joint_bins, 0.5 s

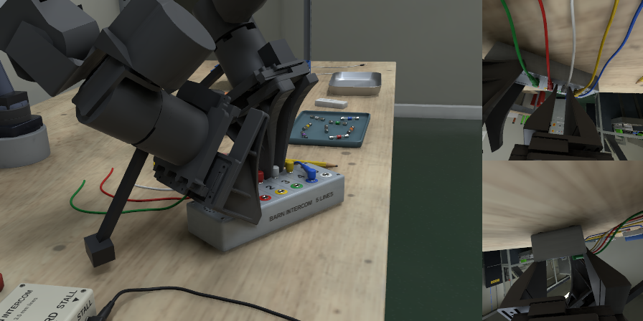R joints 10 6 134 -4 52 -32, 415 -148 32, 43 70 -57, -85 53 1, 65. L joints 48 39 72 38 105 24, 435 -73 51, 53 -20 -82, 34 94 -1, 18. Camera 608 -634 272, -33 88 -34, 94 33 -4

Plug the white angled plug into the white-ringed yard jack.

128 128 128 128 128 128 186 128 128 126 133 131 128 63
